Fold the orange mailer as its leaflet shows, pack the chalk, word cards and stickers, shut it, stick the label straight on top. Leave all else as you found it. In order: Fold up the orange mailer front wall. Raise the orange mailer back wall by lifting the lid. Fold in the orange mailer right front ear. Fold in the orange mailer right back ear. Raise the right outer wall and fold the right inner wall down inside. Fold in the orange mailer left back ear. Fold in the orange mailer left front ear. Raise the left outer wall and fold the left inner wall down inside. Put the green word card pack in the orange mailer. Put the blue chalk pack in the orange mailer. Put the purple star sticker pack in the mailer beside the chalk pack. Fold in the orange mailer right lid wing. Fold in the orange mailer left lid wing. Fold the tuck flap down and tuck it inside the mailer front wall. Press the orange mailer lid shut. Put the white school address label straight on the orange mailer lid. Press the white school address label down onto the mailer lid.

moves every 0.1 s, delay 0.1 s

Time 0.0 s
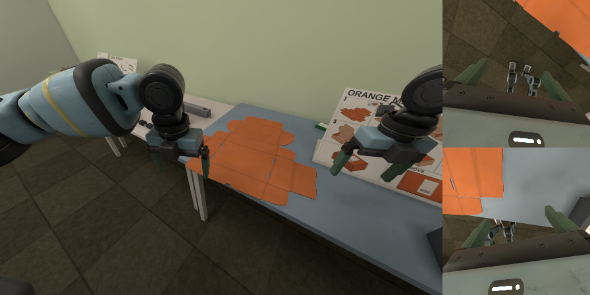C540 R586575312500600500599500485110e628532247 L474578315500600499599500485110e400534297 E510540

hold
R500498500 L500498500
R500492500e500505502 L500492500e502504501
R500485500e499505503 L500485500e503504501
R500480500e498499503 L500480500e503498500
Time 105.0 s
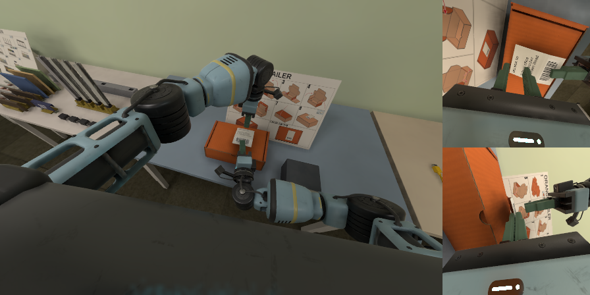C555 R518618339505504600501400504000e588597265 L525615359500600500473500404028e469553307 E510555

R498516497484500505500 L494517484
R501511499488500503500 L497519488
R501504500 L500520495
R500501500 L500522499
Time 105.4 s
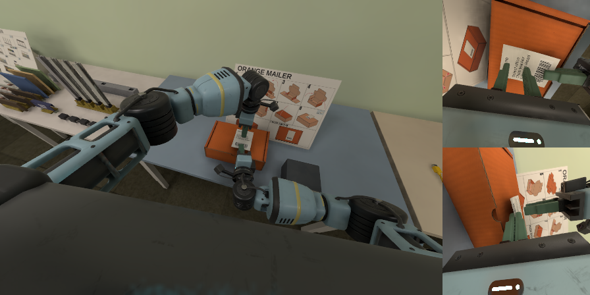C555 R517623337504521598505402521000e589598265 L523623353500600500473500404028e460558310 E510555

L500520500
L499513499
R500497500501500500510 L499512499
R500497500501500500508
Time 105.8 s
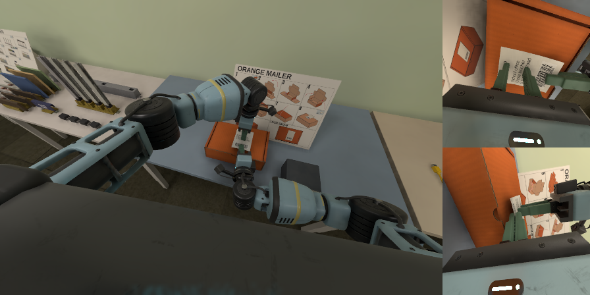C555 R518624338504522598506402521001e589598265 L523627353500600500473500404028e461561309 E510555

L499511499500500500500
R499502499 L499511499
R499500497
R496496486e499502499
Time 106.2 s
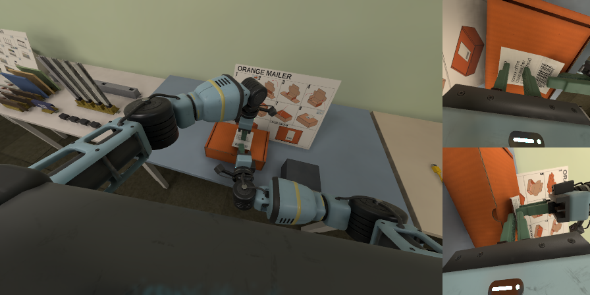C555 R517623338504521598506402520006e589598265 L523627354500600501473501404028e460561309 E510555

R497492474e502503496 L499509499
R517489470e522498488 L499499499e499496501
R542489472e543490480 L498489497e494491504
R552488475e551484475 L495487484499500500500
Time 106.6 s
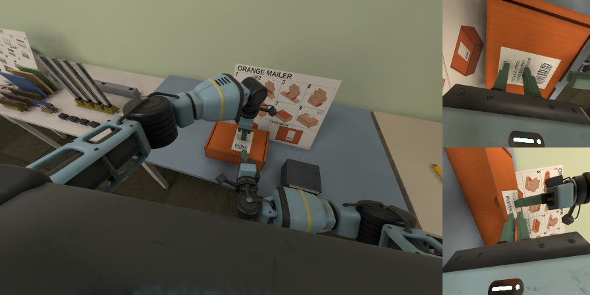C555 R522619326504521598506402521007e593598262 L523626353500600500473500404028e460561309 E510555

R550488475e549481472 L491492468
R550488474500499500500e549477468 L490507472500500500500
R552489474e549473463 L495520488
R539492482e534479471 L500519497
